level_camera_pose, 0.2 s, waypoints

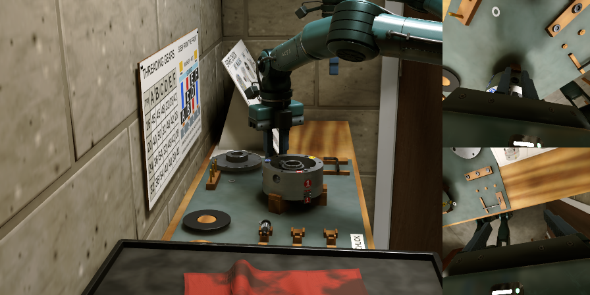R 276 261 1512, 0 100 0, 17 0 99, 110. L 109 416 1260, 0 100 0, 93 0 37, 23. Base. Camera 505, -1 30 96, 100 3 0
R569565628500600500517500599110 L527604565500600500593500537023 B500500500

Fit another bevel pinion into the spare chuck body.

L527604566500600500593500538023
